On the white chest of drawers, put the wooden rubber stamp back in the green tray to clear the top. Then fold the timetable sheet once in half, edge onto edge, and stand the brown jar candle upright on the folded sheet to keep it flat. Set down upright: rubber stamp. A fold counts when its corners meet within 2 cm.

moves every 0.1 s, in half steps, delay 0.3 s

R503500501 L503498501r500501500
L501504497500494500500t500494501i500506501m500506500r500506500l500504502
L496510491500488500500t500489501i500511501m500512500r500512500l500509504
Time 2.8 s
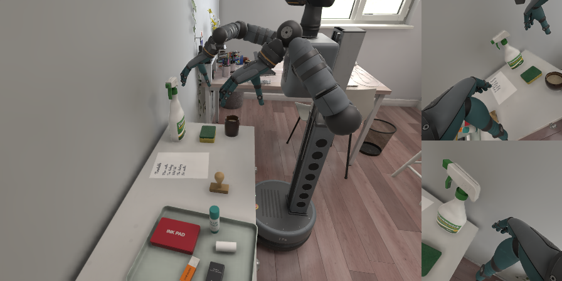C535 R484589489500600500401500514096t515488623i521606624m504606625r487607622l472604602e537544548 L526574410500600500599500486096t515512623i521394624m504394625r487393622l472396602e586571373

R504498503 L491516485500480500500t500492501i500512501m500512500r500512500
L488522479500472500500t500494500i500505500m500505500r500505500
L486526476498468501500t500498500i500499500r500503500l500503502
L485528472498466501500t500492501i500502500m500501500
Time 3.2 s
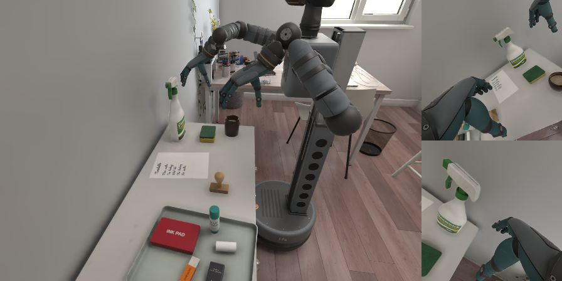C535 R484590489500600500401500514096t515488623i521606624m504606625r487607622l472604602e537544548 L524577407500600500600500495082t515503624i521405626m504404625r488404622l472403606e587571373

L484528470500464500500t500498500i500502500m500503500r500502500
L484528470500464500500t500494500m500502500
L485530472498464501500t500489500i500505500m500503500
L485530472499464503500t500502500i500501500m500501500
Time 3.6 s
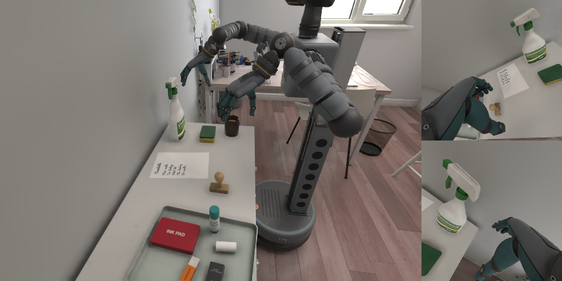C535 R484589489500600500401500514096t515488623i521606624m504606625r487607622l472604602e537544548 L520583401501600500598499521075t515497625i521408626m504407625r488407622l472406608e588573373

L485528472499464503500i500499500
L485528472500464500500
L483528473500464500500
L483528473498464501500
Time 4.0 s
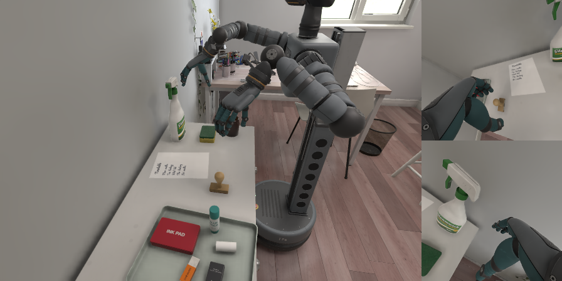C535 R484589489500600500401500514096t515488623i521606624m504606625r487607622l472604602e537544548 L516590394500600500588500548071t515496625i521409626m504409625r488408622l472406608e589573373

L485530472498466501500
L485530472500466500500
L483536468500472500500
L478546462498486501500
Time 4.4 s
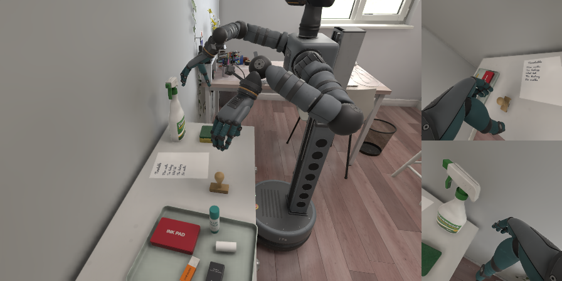C535 R484589489500600500401500514096t515488623i521606624m504606625r487607622l472604602e537544548 L512597387500600500571500570075t515498625i521408626m504409625r488408622l472406608e586570373

L482550466e499512503
L490544478
L496528491
L501512497500500500500
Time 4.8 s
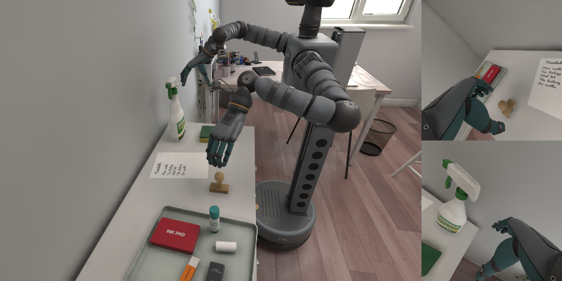C535 R484589489500600500401500514096t515488623i521606624m504606625r487607622l472604602e537544548 L508607379501600500561500579075t515498625i521408626m504409625r488408622l472406608e585570373

hold
hold
hold
hold
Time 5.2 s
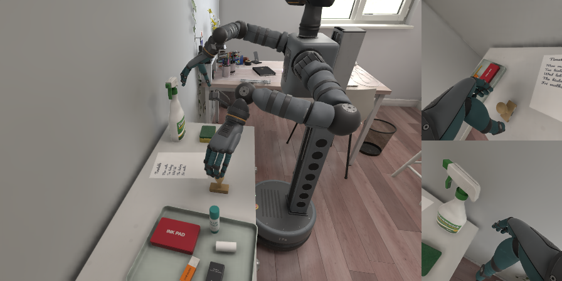C535 R484589489500600500401500514096t515488623i521606624m504606625r487607622l472604602e537544548 L507611377500600500561500579075t515498625i521408626m504409625r488408622l472406608e585571373

L502496504
L504494505
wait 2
L501502502t500501500m500501500
L501520502t500495500i500505500m500506500r500506500l501506502
L501542502t500490500i500511500m500512500r500512500l501511502
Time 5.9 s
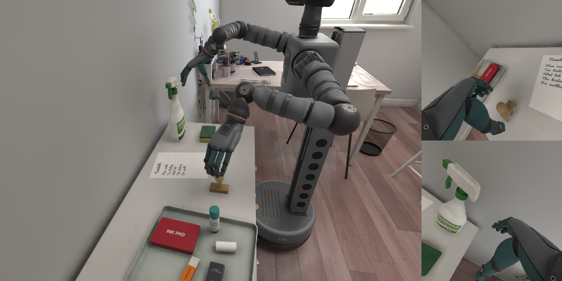C535 R484589489500600500401500514096t515488623i521606624m504606625r487607622l472604602e537544548 L507610378500600500562500579075t515498625i521408626m504409625r488408622l472406608e585571373

L502558499t500490500i500511500m500512500r500512500l500511501
L500562500t500490500i500511500m500512500r500512500l500510500e498508501
L500554500501498502500t500491500i500512500m500512500r500512500l500509499e494504501
L500540500t500491500i500512500m500512500r500512500l500511500
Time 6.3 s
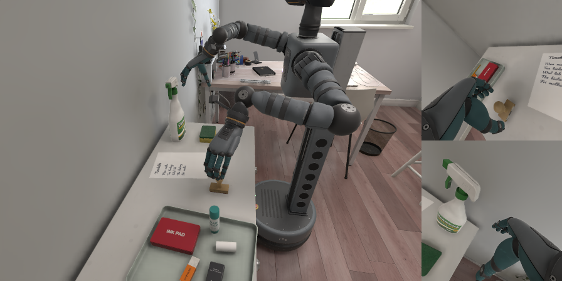C535 R484589489500600500401500514096t515488623i521606624m504606625r487607622l472604602e537544548 L506617378500600500562500579060t515492625i521416626m504417625r488416622l473415610e586571373

L503522501t500490500i500513500m500512500r500512500l500511500
Lt500489500i500513500m500512500r500512500l500512500
Lt500488500m500506500r500508500l500511500
Lt500488499i500507499m500506499r500506500l500506500
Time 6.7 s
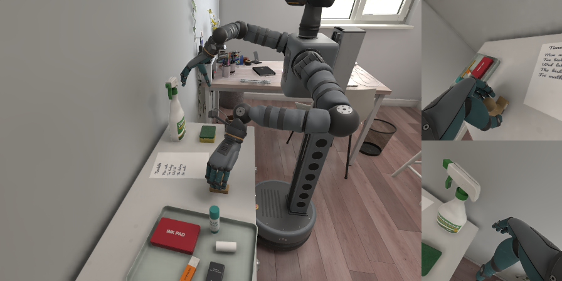C535 R484589489500600500401500514096t515488623i521606624m504606625r487607622l472604602e537544548 L506628377500600500561500579034t515481625i521431626m504432626r488431622l472428609e585572373

Lt500497499m500502499l500503500
Lt500493497i500506498m500505498r500508500l500506500
Lt501488496i499508498m500506498l500507500
L503494501t501485495i499508497m500506498
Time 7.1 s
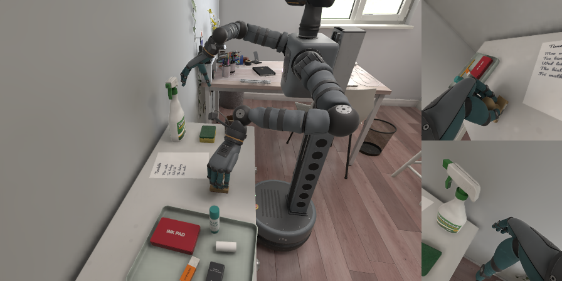C535 R484589489500600500401500514096t515488623i521606624m504606625r487607622l472604602e537544548 L506628377500600500561500579011t515468625i521442625m504441626r488442622l472440609e585572373

L503482501t500489497i500506498
L504468503t499494498i500503499m501507498r500501500l500502500
L504456503
L503450501t499493498i500503499m501508497r500502500
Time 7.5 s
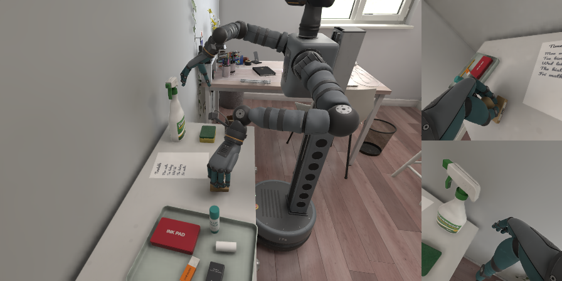C535 R484589489500600500401500514096t515488623i521606624m504606625r487607622l472604602e537544548 L506628377500600500561500579004t516464623i520447624m504442626r488449622l472447609e585572373

L501448502t499493498
L501454502
L503472501t500491497
Lt500490497i499503499m500508496l500501500
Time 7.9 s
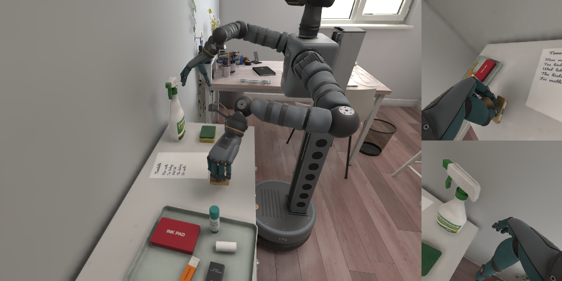C535 R484589489500600500401500514096t515488623i521606624m504606625r487607622l472604602e537544548 L506618377500600500561500579005t516465623i521448624m504442626r487450622l472448610e585573373

hold
Lt499491498
Lt499492498m501508497
Li500503499
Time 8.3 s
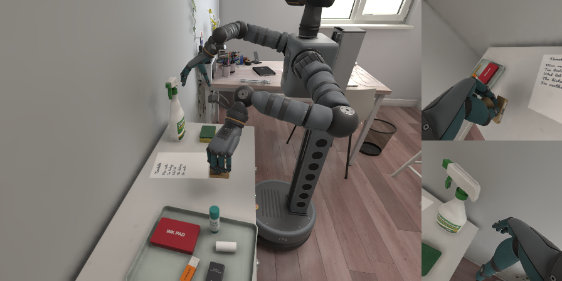C535 R484589489500600500401500514096t515488623i521606624m504606625r487607622l472604602e537544548 L506613377500600500561500579004t516465623i521448624m504443626r488451622l472449610e585572373

Lt498493498i500502500m501507497
Lt498494498
Lt498495498i500501500
Lt498496499
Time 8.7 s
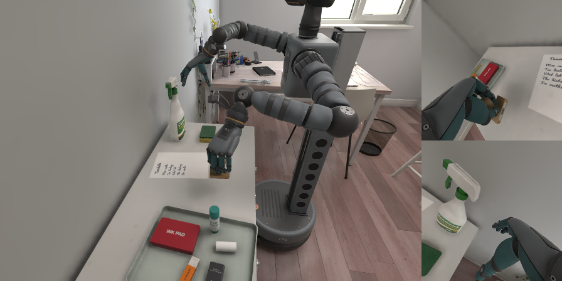C535 R484589489500600500401500514096t515488623i521606624m504606625r487607622l472604602e537544548 L506613377500600500561500579004t516465624i521448624m504443626r488451622l472449609e585572373

Lt498496499i500499500m500506497
hold
L510498489498502501500
L524496467496504500500
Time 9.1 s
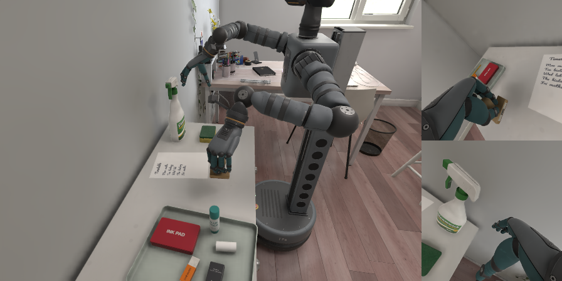C535 R484589489500600500401500514096t515488623i521606624m504606625r487607622l472604602e537544548 L506613377500600500561500579005t515466624i521449625m504443626r488451622l472449609e585572373

L533494449496506500500i500501500e543530506
L538492440494506501500
L540494435494508501500
L537494432494508501500
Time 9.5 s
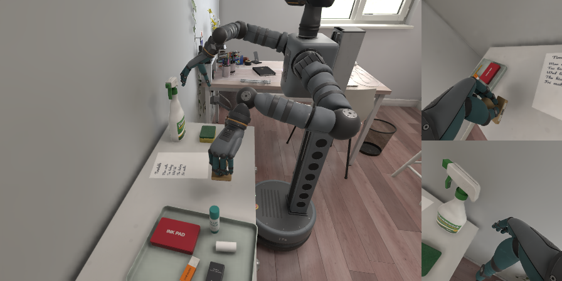C535 R484590489500600500401500514096t515488623i521606624m504606625r487607622l472604602e537544548 L509613372500600499563501578006t515467624i521448625m503443626r488451622l472449609e591577374

L529496431493508499500
L521498428493506499500
L511504429494506501500e507496501
L500512429494508501500t499496499e498490496
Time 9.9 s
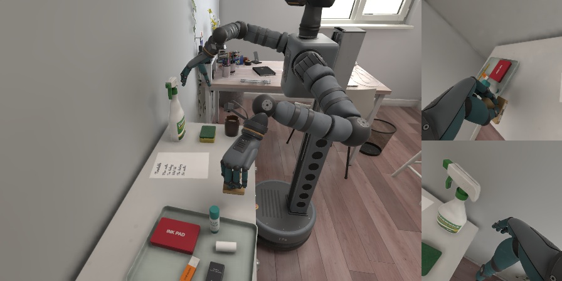C535 R484589489500600500401500514096t515488623i521606624m504606625r487607622l472604602e537544548 L517612357499600494567505574006t515467624i521448625m503443626r488451622l472449609e600583377

L496528440494506501500
L495546461i500499500
L497550479
L499544494
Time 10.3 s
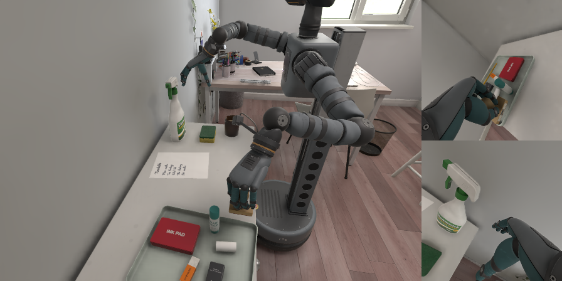C535 R484589489500600500401500514096t515488623i521606624m504606625r487607622l472604602e537544548 L519615340500600490571507570006t515467624i521448625m503443626r488451622l472449609e601583377

L501534502i500502499
L502522504
L504512503t499495499
hold
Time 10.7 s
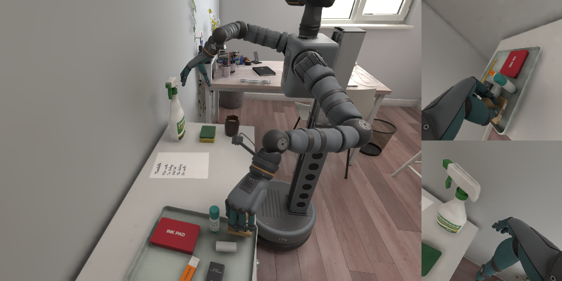C535 R484589489500600500401500514096t515488623i521606624m504606625r487607622l472604602e537544548 L518625336499599489571508570006t515467624i521447625m503443626r488451622l472449609e600585378

Lt499493498m501507497r500501500
Lt499494498
hold
Lt499497499m500503499
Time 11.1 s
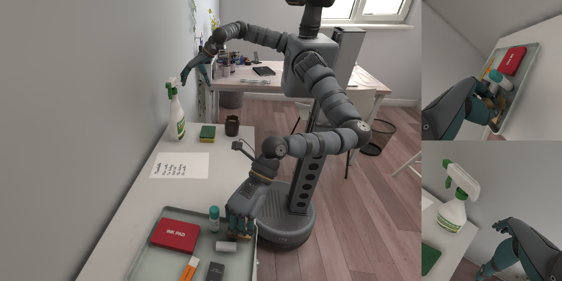C535 R484589489500600500401500514096t515488623i521606624m504606625r487607622l472604602e537544548 L518628336499599489571508570005t515467624i521449624m503443626r488451622l472449609e601585378

Lt500500501i500499500m499500500r500499500
L503496501t500501500m500499500r500498500l500499500
L503494501t500502500i500498500m500498500r500497500l500498500
L501488502t500502499i500497500m500498499r500497500l500497500
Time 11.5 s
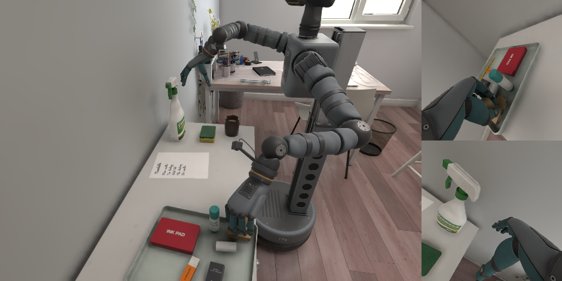C535 R484589489500600500401500514096t515488623i521606624m504606625r487607622l472604602e537544548 L518628336499599489571508570006t515467624i521449624m503443626r488452622l472449609e601585378

L502482504t500503499i500497500m500497499r500497500l500496500
L504468503t500508500i500488501m500490500r500490500l500491500
L502450504t500515500i500484501m501489499r500479501l500480500
L498432510499502498500t500521500i500480501m501486499r500476500l501481500e486476489
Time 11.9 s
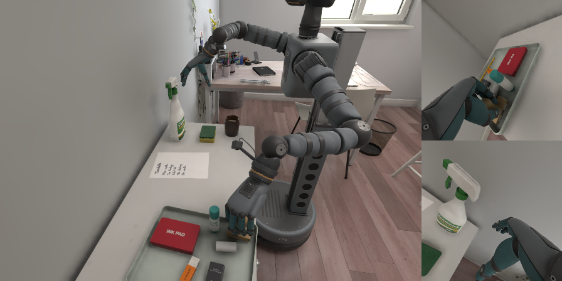C535 R484589489500600500401500514096t515488623i521606624m504606625r487607622l472604602e537544548 L518626336499599489571508570011t515470624i521446624m503440626r488449622l472447609e600585378

L491416519499506498500t500520500i500480501m501485500r500477500l500478500e481470487
L479426541502512499500t500516500i500480500m500484501r500485500l500482500e474474488
L463454566504520498500t500514500i500481500m500482501r500482499l501483498e471478489
L451478583504524498500t500514500i500482500m500481500r500484499l501486495e469478490
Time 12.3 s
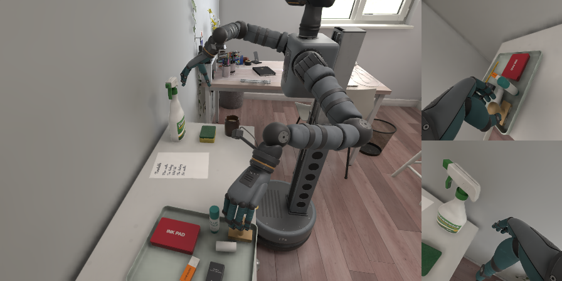C535 R484589489500600500401500514096t515488623i521606624m504606625r487607622l472604602e537544548 L517614337500599489572508569046t515488624i521427625m504426625r487426622l472427610e599581376

L448490591504526498500t500512499i500487499m500481499r500480499l501489495e464474490
L448496591504526498500i500493499e463470491
L448498591504526500500t500503499i500496498
L448498591504526500500l499494497
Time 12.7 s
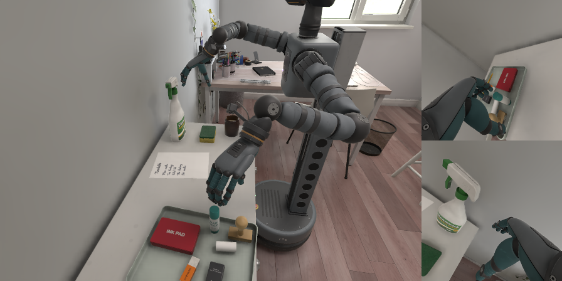C535 R484589489500600500401500514096t515488623i521606624m504606625r487607622l472604602e537544548 L507605352499600491582506557090t515507624i521400626m504403626r487404622l473406607e592576374

L450498590504526498500l499494497
L450498590504526498500l498494497
L450498590504526500500l499496498
L450502590504526500500
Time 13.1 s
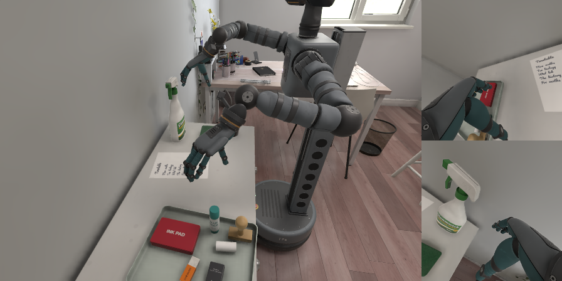C535 R484589489500600500401500514096t515488623i521606624m504606625r487607622l472604602e537544548 L495605372499600494592503539096t515512623i521398625m504394625r487393621l473401605e582568373

L450508590504526500500
L451524585504526500500
L456544576504526500500
L466560560502524499500e436462537
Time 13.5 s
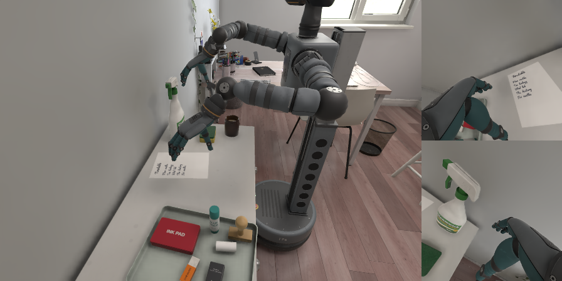C535 R484589489500600500401500514096t515488623i521606624m504606625r487607622l472604602e537544548 L483606392499600497598501520096t515512623i521398626m504394625r487393621l472396602e568555375

L479570541503520501500e441468539
L489566523503512501500e452482534
L494556511e462494527
L499536507e474498519
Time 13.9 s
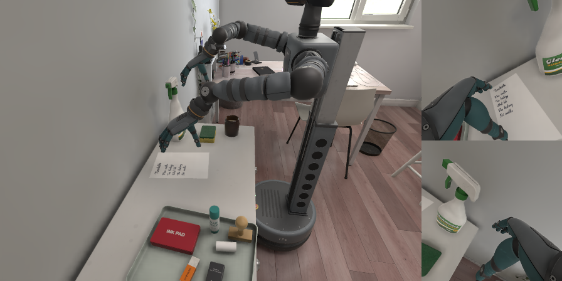C535 R484590489500600500401500514096t515488623i521606624m504606625r487607622l472604602e537544548 L473617407501600499600499501096t515512623i521398626m504394625r487393621l472396602e555546382

L504514503e485498511
hold
hold
hold
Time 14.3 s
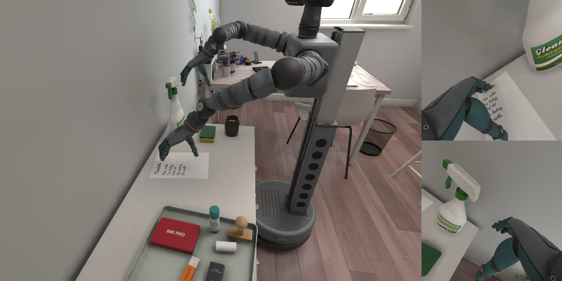C535 R484589489500600500401500514096t515488623i521606624m504606625r487607622l472604602e537544548 L472627410501600500600499497096t515512623i521398626m504394625r487393621l472396602e549545386

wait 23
Li499496499m500504501r500501500
Li498496498m500523498r500516502l500504502
Li496497498m501551480r501547491l502527506
Li495499499m502555456r502563463l506558492
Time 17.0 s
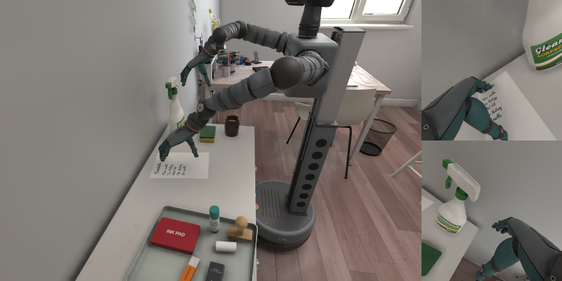C535 R484589489500600500401500514096t515488623i521606624m504606625r487607622l472604602e537544548 L472627410500600500600500498096t515512623i521397625m504394625r487393621l472396602e549545386

Lm502534456r502546446l507558463
Lm501512474r502517456l505533453
Lr501502483l501507470
Lm500501495l500500490
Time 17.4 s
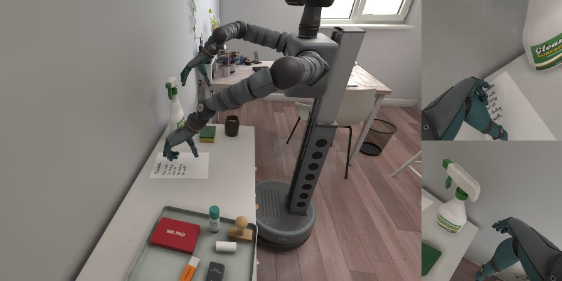C535 R484589489500600500401500514096t515488623i521606624m504606625r487607622l472604602e537544548 L472627410500600500600500498072t515512623i516394623m506455586r489459587l478454593e549545386

Lr500500498l501500498
L504502503t500490502i500511502l500499496
L502506504t500485502i500516502l500499497
L501510502t500484501i500516501e484494514
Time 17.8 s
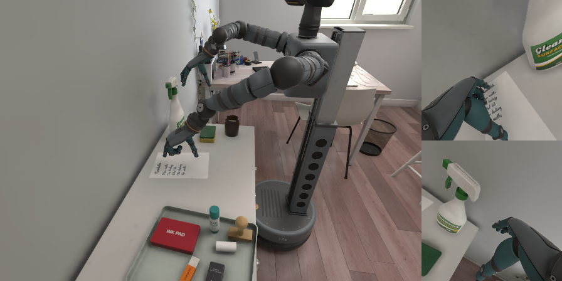C535 R484589489500600500401500514096t515488623i521606624m504606625r487607622l472604602e537544548 L472627410500600500600500498071t515512623i515395624m506457575r490461569l479462563e549545386

L503510501t500489500i500512500e484494514
L503510501t500490500i500511500e487500510
L504512500t500494500i500505500e490504507
L504510503t500495500i500504500e490504507
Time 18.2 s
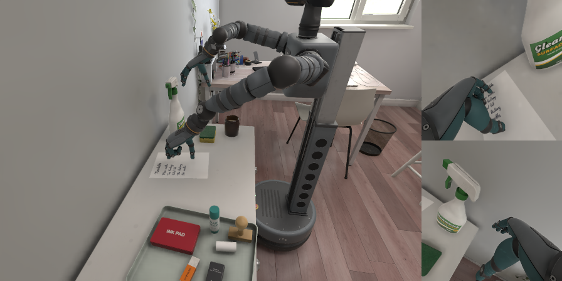C535 R484589489500600500401500514096t515488623i521606624m504606625r487607622l472604602e537544548 L471630410500600500600500498044t515495625i515413625m506457574r490460566l479461560e548544387

L504508503t500497500
L504508503t500497500
L504508503t500499500i500503500
L503506501t500495499i500508499m500500498r500499498l500500498e489500510
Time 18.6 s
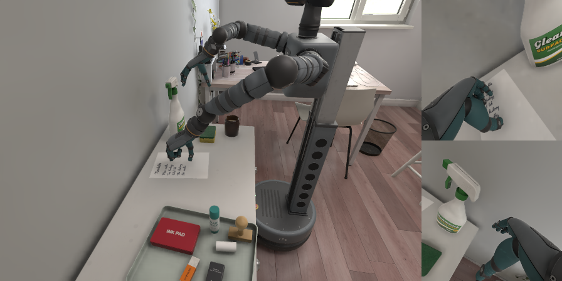C535 R484589489500600500401500514096t515488623i521606624m504606625r487607622l472604602e537544548 L471632410500600500600500498034t515488625i515420625m506457574r490460566l479461560e547545388

L503506501t500499500i500499500m500499500r500499500l501500500e486496513
L504508503i500497500m500500501l501500500e486498513
L504514503r500500501l500500501
L504514503
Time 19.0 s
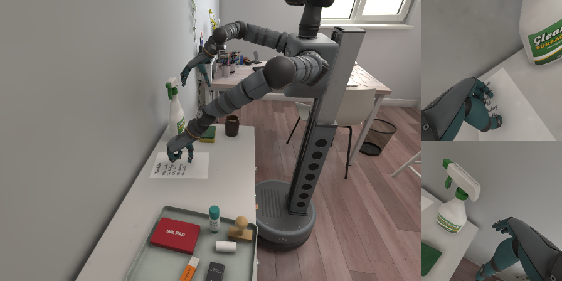C535 R484589489500600500401500514096t515488623i521606624m504606625r487607622l472604602e537544548 L471634410500600500600500498028t515484624i515425625m506457573r490459565l479461559e545545389

hold
hold
L504506500
hold
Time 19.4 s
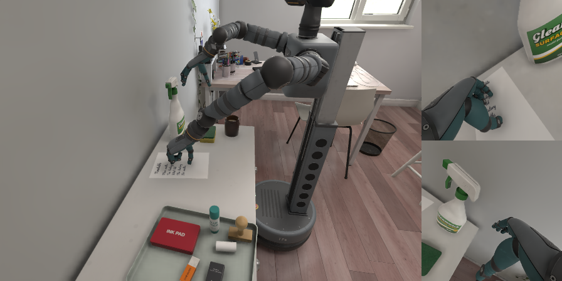C535 R484589489500600500401500514096t515488623i521606624m504606625r487607622l472604602e537544548 L471636410500600500600500498032t515486625i515421625m506457575r490459566l479461560e544545390

Lt501495500i500504500
L504508500t501489500i500510500
Lt501487500i500512500
L506510499i500512500
Lt501487499i501512500
L504508498t501487499i501513500
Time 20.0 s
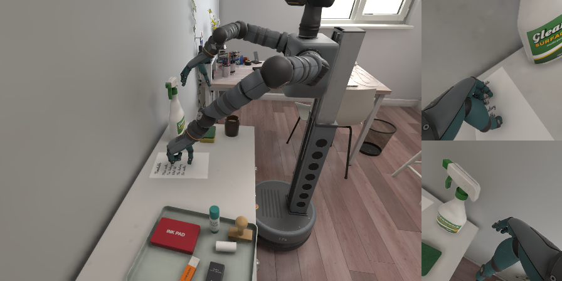C535 R484589489500600500401500514096t515488623i521606624m504606625r487607622l472604602e537544548 L471636410500600500600500498028t514484625i515425625m506457575r490459566l479461560e544545390

L504504498t501487500i501508500
L510496498t500491500i501509499
L511486499t500496499i501510498m500500499l500500499
L505474502t500490496i502516495m500500497r500500497l500500497
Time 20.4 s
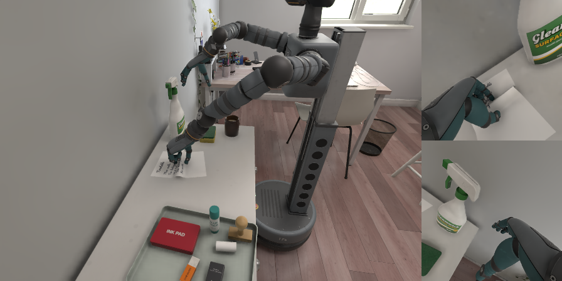C535 R484590489500600500401500514096t515488623i521606624m504606625r487607622l472604602e537544548 L470635410499600500600501497009t515470624i515436626m506457575r490459566l479461560e544545390

L504462503t501487495i503517494l501500497
L504454503t501490497i502511496m500500497r500500497
L504448503i502510496m500500497r500500497l501499498
L505444502t500492497i501508497m500500497l501500498
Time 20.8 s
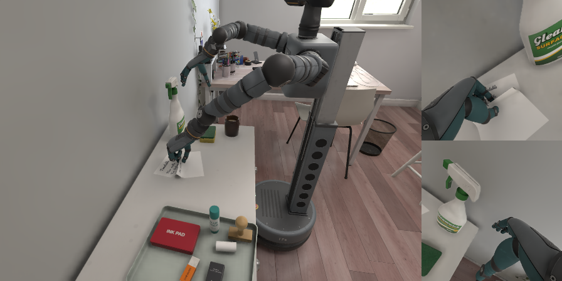C535 R484589489500600500401500514096t515488623i521606624m504606625r487607622l472604602e537544548 L471632409500600500600500498000t516463623i517449624m506457573r490459564l478461558e546542389

L504444503t500493498i501507498m500500497r500500497l500500498
L504452503t500495499i501505499m500500497r500500497l500500498
L504462503t500496499i501504499m500500497l500500498
L504474503t500497499i500503499r500499498l500499498
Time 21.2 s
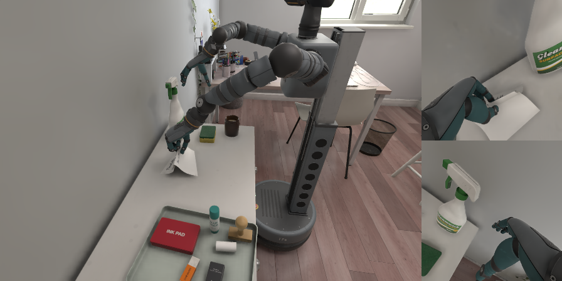C535 R484589489500600500401500514096t515488623i521606624m504606625r487607622l472604602e537544548 L471620410500600500600500498000t516463623i517449624m506457569r490460561l479460555e550536389

L504484503t500498500i500502500m500499499r499498500l500499500
Lt500499500i500501500m500499502r499499501l500500501
Lm500500503r500500503l500500503
Lm500500504r500501503
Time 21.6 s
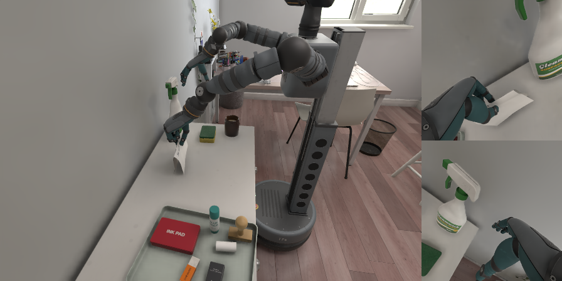C535 R484589489500600500401500514096t515488623i521606624m504606625r487607622l472604602e537544548 L471613410500600500600500498000t516463624i517450625m506457566r490459558l479460553e552534388

Li500501500r500501503l501501503
Lm500500503
Li500501500r500500502
Lt499499500l500500501
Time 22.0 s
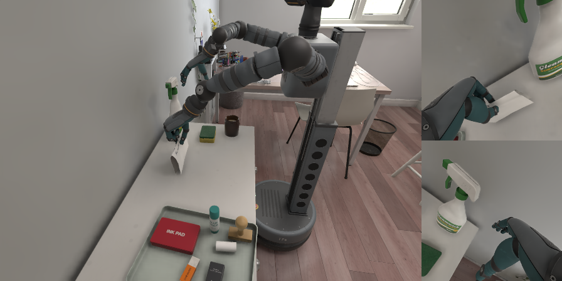C535 R484589489500600500401500514096t515488623i521606624m504606625r487607622l472604602e537544548 L471612410500600500600500498000t516464624i517449625m506456569r490459562l478460556e552534388

Lm500500501
Lr500500501l500500501
Lm500500501
hold
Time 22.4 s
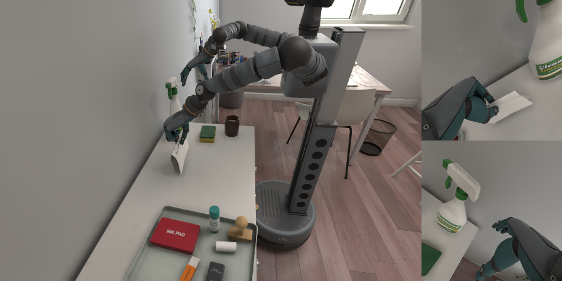C535 R484589489500600500401500514096t515488623i521606624m504606625r487607622l472604602e537544548 L471613410500600500600500498000t515464624i517449625m506456571r490459564l479461558e552534388

hold
L509498496501500511500m500500501
L517496490501502522500
L524496486502502528500
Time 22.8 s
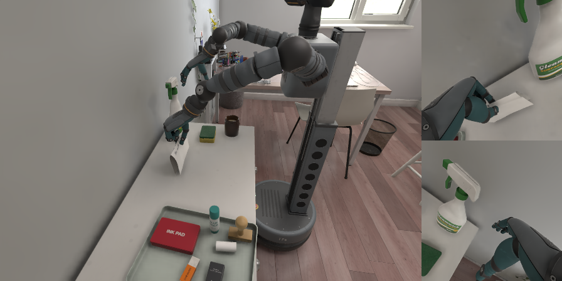C535 R484589489500600500401500514096t515488623i521606624m504606625r487607622l472604602e537544548 L471613410500600500600500498000t515464624i517449625m506456572r490459564l479461558e552534388

L525498488502502532500r500500501
L520498491502502528500
L515496491501502522500
L515498489500502518500
